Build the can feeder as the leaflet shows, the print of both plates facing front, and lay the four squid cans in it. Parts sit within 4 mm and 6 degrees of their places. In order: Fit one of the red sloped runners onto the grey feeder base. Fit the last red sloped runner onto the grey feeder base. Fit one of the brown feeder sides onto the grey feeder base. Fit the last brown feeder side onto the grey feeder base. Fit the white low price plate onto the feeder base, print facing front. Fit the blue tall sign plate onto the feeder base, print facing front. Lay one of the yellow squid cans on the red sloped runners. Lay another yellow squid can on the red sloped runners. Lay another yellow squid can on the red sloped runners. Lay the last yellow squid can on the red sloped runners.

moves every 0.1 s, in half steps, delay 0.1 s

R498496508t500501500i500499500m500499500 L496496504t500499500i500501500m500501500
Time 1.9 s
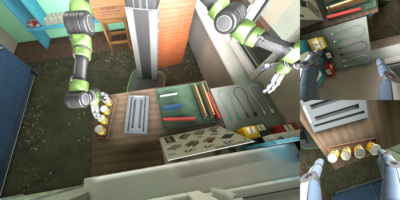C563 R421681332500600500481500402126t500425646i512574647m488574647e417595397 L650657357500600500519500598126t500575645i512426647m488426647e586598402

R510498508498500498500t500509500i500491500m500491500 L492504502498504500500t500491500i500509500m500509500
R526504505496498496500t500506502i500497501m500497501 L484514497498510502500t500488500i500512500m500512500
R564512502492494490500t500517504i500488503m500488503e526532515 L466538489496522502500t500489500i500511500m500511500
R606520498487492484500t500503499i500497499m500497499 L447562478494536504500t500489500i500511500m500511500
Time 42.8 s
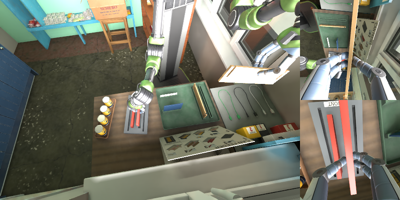C563 R473706334508600504600492495010t500485645i512513647m488513647e503658416 L592597327475596487514490401003t500511645i512491646m488491646e608606413

R504538502
R502536502
R502528502
R500522504
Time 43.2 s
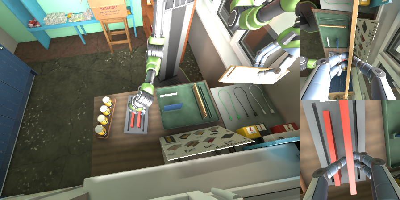C563 R474713334508600505600493495010t500485645i512513647m488513647e503658416 L592598326475596487514490401003t500511645i512491646m488491646e608606413

R500516504
R500516504
R500512498
R500508496
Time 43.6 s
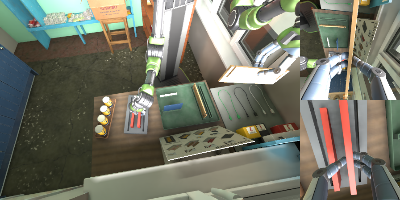C563 R473717334508600505600493495010t500485645i512513647m488513647e503658416 L592597327475596487514490401003t500511645i512491646m488491646e608606413

R500506496
R502508500498500500500
R500512502496500500500
R500516504494500500500
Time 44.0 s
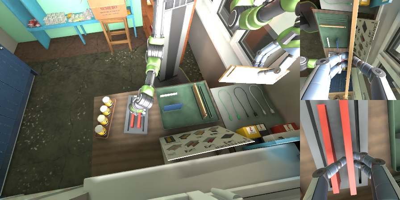C563 R474718333508600505600493495010t500485645i512513646m488513646e503658415 L592597327474596487514490401003t500511645i512491646m488491646e608606413

R500514504
R500510502
R500504502
R500500502498500502500
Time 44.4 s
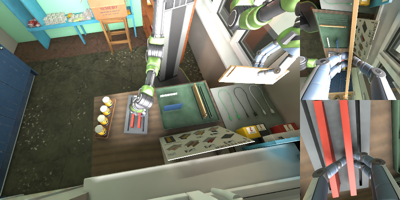C563 R474721333508600502600492495010t500485645i512513647m488513646e503659416 L592598327475596487514490401003t500511645i512491646m488491646e608606413

hold
hold
hold
Rt500507498i500494498m500494498 L502510508502494498500
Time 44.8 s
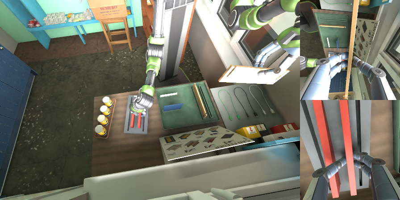C563 R474721333507600502600493495010t500485645i512513647m488513646e503659417 L592597327474596487514490401003t500511645i512491646m488491646e608606413

Rt500499500i500499500m500499500 L502526512504486498500
Rt500498500i500501500m500501500 L503556522510470494500
Rt500497500i500503500m500503500 L505586530516456493500
Rt500497500i500504500m500504500 L507618538522440493500
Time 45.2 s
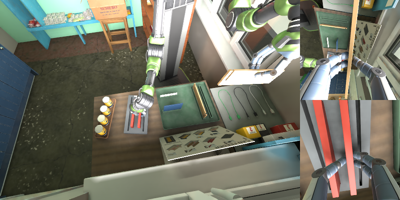C563 R474721333507600502600493495014t500483645i512515647m488515647e503659417 L592603328477597488523493403003t500511645i512491646m488491646e606609414

R500494502t500495500i500506500m500506500 L509640544526430493500
R502482502 L510654548528424495500
R504464504 L512660550528424497500
R510442506498500500500m500501500 L510662548528424501500
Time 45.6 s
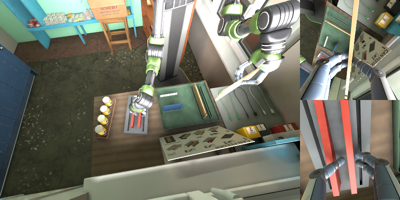C563 R473721333507600502600493495024t500479645i512520647m488520647e503659417 L593623334483598494554504416003t500511645i512491646m488491646e602621420

R520426511496498500500 L510660548528426503500
R551420522490490502500 L511658544528432505500
R589426535482482503500 L511654540524438507500
R624434554474474505500 L511636532518450507500
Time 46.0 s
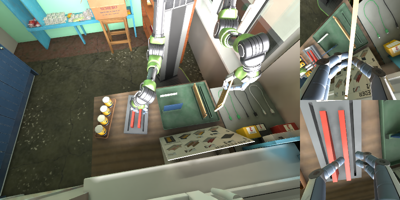C563 R478709335507600498600493498026t500478645i512521647m488521647e504660420 L595654342482598504586518452003t500511645i512491646m488491646e601630427

R646440569468468505500 L509614526512462506500
R655444583464464503500 L505580518
R655450591462462499500 L502552510504490502500
R651454601462462497500 L500526504
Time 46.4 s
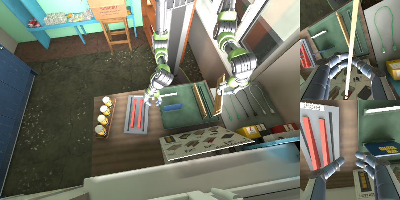C563 R501699345506598481599498517026t500478645i512521647m488521647e511667439 L596672346477597507593524472003t500511645i512491646m488491646e603636431

R647458607462462493500 L500512502
R642460613460460489500
R638462619460458485500
R634464627461456483500
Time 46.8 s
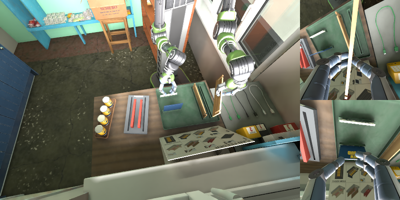C563 R525692362515591462593501538026t500478645i512521647m488521647e509669465 L596675346477597507593524473003t500511645i512491646m488491646e603636431

R628466632463454479500
R622468636463452475500
R614472634465452471500
R598480623471454471500
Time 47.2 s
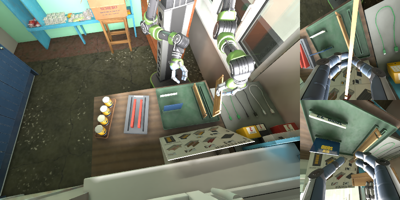C563 R546686383535579450580502560026t500478645i512521647m488521647e491662486 L596675346477597507593524473003t500511645i512491646m488491646e603636431

R581486605477460473500
R557496578485470479500
R538500551488480486500
R521504529
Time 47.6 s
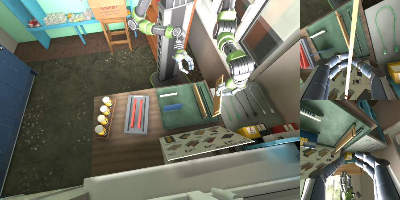C563 R559684399556566450566500575026t500478645i512521647m488521647e468654487 L596675346477597507593524473003t500511645i512491646m488491646e603636431

R511504516
hold
R502500506500498500500 L500498504
hold
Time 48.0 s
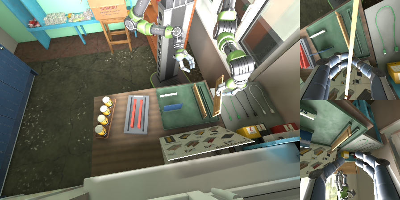C563 R561684401559564450564500577026t500478645i512521647m488521647e464652484 L596675346477597507593524473003t500511645i512491646m488491646e603636431

hold
R502500502
hold
B499498500
B498492500
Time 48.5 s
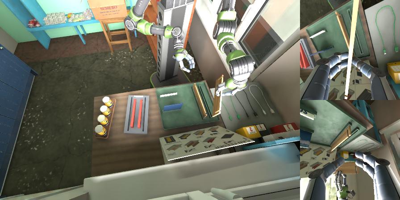C563 R561684401559564451563500577026t500478645i512521647m488521647e464652484 L596675346477597507593524473003t500511645i512491646m488491646e603636431

B496485500
B494477499
B491469499
B490462499
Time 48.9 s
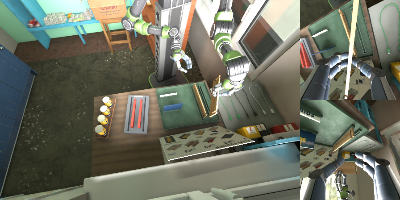C563 R556684401559564451564501577026t500478645i512521647m488521647e458652484 L591675346477597507593524473003t500511645i512491646m488491646e598636430

B488456500
B486450499
B484445499
B484441499
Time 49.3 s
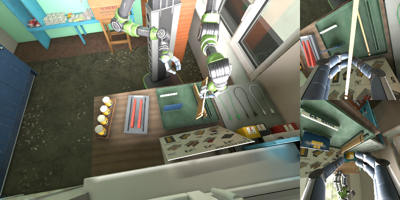C563 R534684398559564451564501577026t500478645i512521647m488521647e440652481 L569675343477597507593524472003t500511645i512491646m488491646e579636427

B483437499
B482435499
B482434499
B482433499
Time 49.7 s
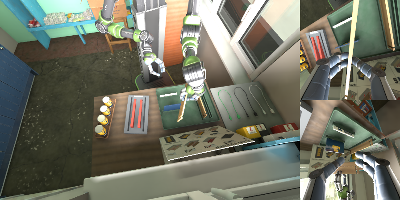C563 R506684394559564451564500577026t500478645i512521647m488521647e413652478 L541675339477597507593524472003t500511645i512491646m488491646e552636424

B482433499
B482435499
B483438499
B483441499
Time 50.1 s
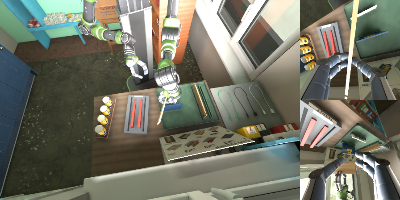C563 R477684390559564450564500577026t500478645i512521647m488521647e385652475 L512675335478597507593524472003t500511645i512491646m488491646e523636420

B484445499
B486450499
B488456499
B490463500
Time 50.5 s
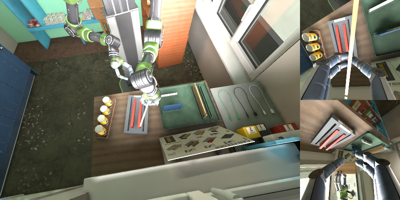C563 R454684388559564450564500577026t500478645i512521647m488521647e360652472 L488675332478597507593524472003t500511645i512491646m488491646e499636417

B492470500
B494477500
B496485499
B498493500
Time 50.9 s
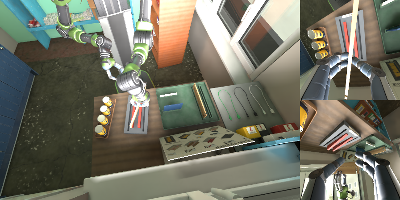C563 R442684386559564450564500577026t500478645i512521647m488521647e347652470 L476675330478597508593524471003t500511645i512491646m488491646e486636415

hold
hold
hold
hold
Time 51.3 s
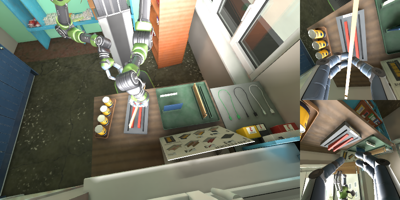C563 R441684386559564450564500577026t500478645i512521647m488521647e345652470 L475675331477597508593524471003t500511645i512491646m488491646e484636415

hold
Rt500493500i500506500m500507500 L504510508498494498500
Rt500485500i500515500m500515500 L511526516498486494500
Rt500478500i500522500m500522500 L523558531498474488500
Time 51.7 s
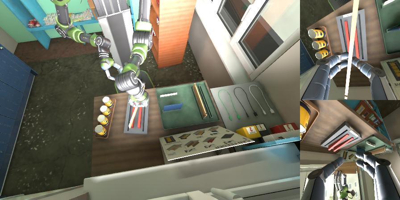C563 R441684386559564450564500576033t500474645i512524647m488524647e345652470 L475676331478597507593523473003t500511645i512491646m488491646e484636415

Rt500475500i500526500m500526500 L529582539499466482500
Rt500473500i500527499m500527499 L529598539499466482500
Rt500480500i500521499m500521499 L523600533499470484500
L515580523498480490500
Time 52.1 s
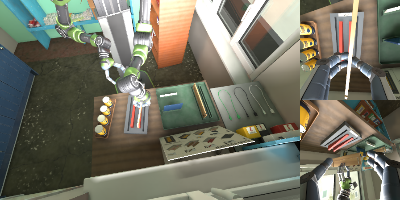C563 R441684386559564450564500576086t500448646i512551648m488551647e345652470 L479687336485599503598516488003t500511645i512491646m488491646e484642420

L508556514
L504530506
hold
L500504502
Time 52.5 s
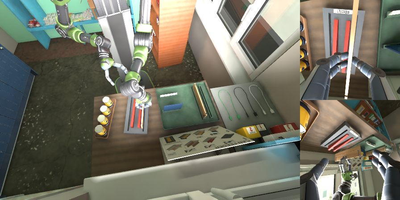C563 R441684386559564450564500576109t500437646i512563647m488563646e345652470 L481699338489599502599511496003t500511645i512491646m488491646e484644423

hold
L500498502
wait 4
R504500504 L504498502
hold
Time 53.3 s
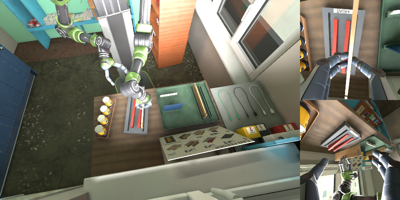C563 R441684386559564450564500576109t500437646i512563647m488563646e345652470 L481699338489599502599511496003t500511645i512491646m488491646e484644423

hold
R502498502
R502498502
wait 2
L500506500500500498500
L498516498502500496500
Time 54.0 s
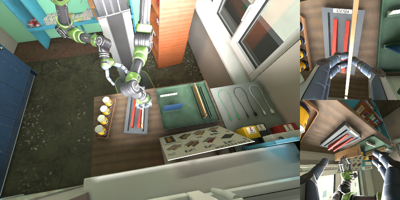C563 R441684386559564450564500576109t500437646i512563647m488563646e345652470 L481699338489599502599511496003t500511645i512491646m488491646e484644423

L498528498
L498536500
L500538502
L500536502
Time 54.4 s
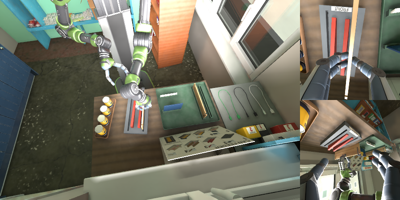C563 R441684386559564450564500576109t500437646i512563647m488563646e345652470 L481702337491600503599510496003t500511645i512491646m488491646e483643422

L500528502
L500522502
L502518504
L502516502
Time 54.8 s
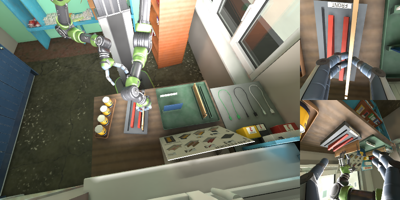C563 R441684386559564450564500576109t500437646i512563647m488563646e345652470 L481709337491600503599509496003t500511645i512491646m488491646e483642421

L502512500
L500508496
L500508496498502500500
L500510500
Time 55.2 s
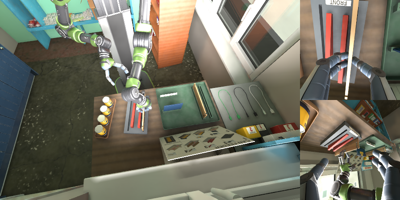C563 R441684386559564450564500576109t500437646i512563647m488563646e345652470 L481711337491600503599509496003t500511645i512491646m488491646e483642420

L502514504496500500500
L502518506496500500500
L502516506496500500500
L500510504496500500500
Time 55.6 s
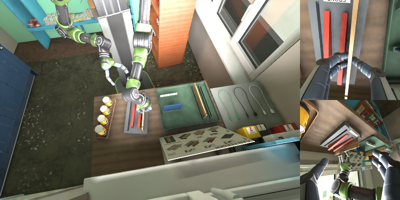C563 R441684386559564450564500576109t500437646i512563647m488563646e345652470 L481714337491600501599509496003t500511645i512491646m488491646e483642421

hold
hold
hold
Lt500492497i500507497m500509496
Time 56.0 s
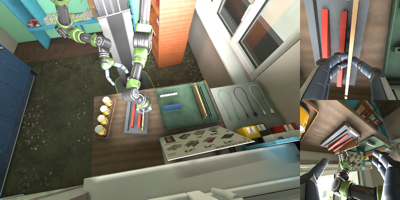C563 R441684386559564450564500576109t500437646i512563647m488563646e345652470 L481715337491600500600509496003t500511645i512491646m488491646e483643422

Lt500497499i500503499m500503499
Lt500501500i500499500m500499500
Lt500502500i500498500m500498500
Lt500503500i500497500m500497500
L502496502t500504500i500496500m500496500
L502484502t500511500i500489500m500489500
L502470504i500489500m500489500
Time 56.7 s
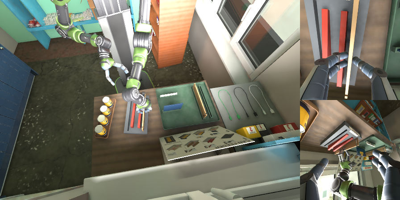C563 R441684386559564450564500576109t500437646i512563647m488563646e345652470 L481715337491600500600509496010t500515645i512487646m488487646e483643422

L508448504
L518434507t500503500
L550434512500498500500
L585444521500494500500
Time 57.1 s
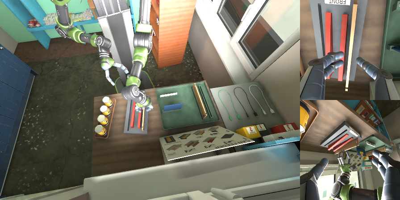C563 R441684386559564450564500576109t500437646i512563647m488563646e345652470 L482708337491600500599509496030t500524645i512477646m488477646e483644423

L623458530502492500500
L649466535500492500500
L663476537500492498500
L669482538500490498500
